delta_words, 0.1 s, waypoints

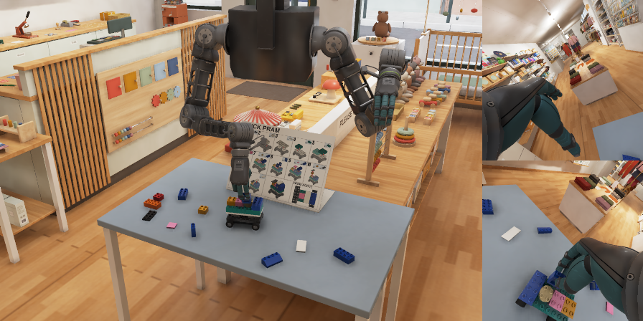R 1 813 1458, 10 97 21, -18 22 -96, 10, tips 15 32 124, 23 57 126, 6 57 125, -10 43 55. L 400 492 1308, -11 94 -32, 28 34 90, 96, tips 15 12 123, 21 -106 124, 4 -106 125, -13 -107 122. Base. Camera 959, -1 42 91, 100 2 0

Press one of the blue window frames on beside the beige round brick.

R down 11 tipnear 2 cw 2 tipleft 1 close 10t502528488i497484493m500487493r500500500 L up 1 away 1
